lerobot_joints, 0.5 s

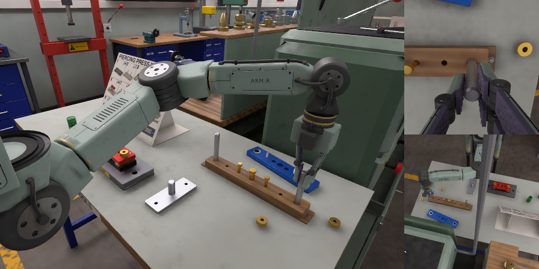R joints -13 109 86 79 -109 -97 112, 729 -276 111, 0 0 -100, 0 -100 0, 14. Torso joints 611. Base. Camera 198 -429 485, 65 60 -47, 68 -73 2
{"j1.pos": -12.8, "j2.pos": 109.4, "j3.pos": 86.3, "j4.pos": 78.8, "j5.pos": -108.5, "j6.pos": -97.2, "j7.pos": 112.4, "grip.pos": 12, "t1.pos": 610.7, "forward.pos": 0.0, "left.pos": 0.0, "turn_left.pos": 0.0}

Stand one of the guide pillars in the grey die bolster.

{"j1.pos": -12.5, "j2.pos": 110.6, "j3.pos": 84.7, "j4.pos": 77.4, "j5.pos": -109.2, "j6.pos": -99.3, "j7.pos": 112.8, "grip.pos": 0, "t1.pos": 610.8, "forward.pos": 0.0, "left.pos": 0.0, "turn_left.pos": 0.0}
